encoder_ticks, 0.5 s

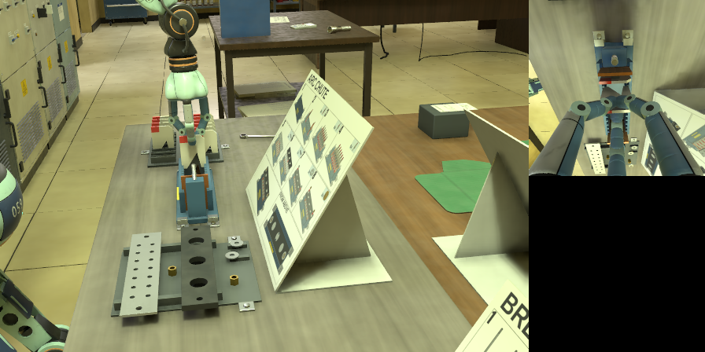R joints -6 23 110 -5 38 43, 453 41 120, 3 -4 -100, 85 -53 5, 0, tips 0 -7 146, 6 2 145, -10 6 146. Torso joints 283. Base. Camera 448 -1238 530, 12 92 -37, 99 -14 -3
1976,2310,3302,1986,2480,2534,0,0,-7,146,6,2,145,-10,6,146,283,0,0,2048

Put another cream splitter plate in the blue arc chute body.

1980,2345,3308,1996,2440,2524,14,0,10,135,-17,-10,128,14,-7,129,283,0,0,2048
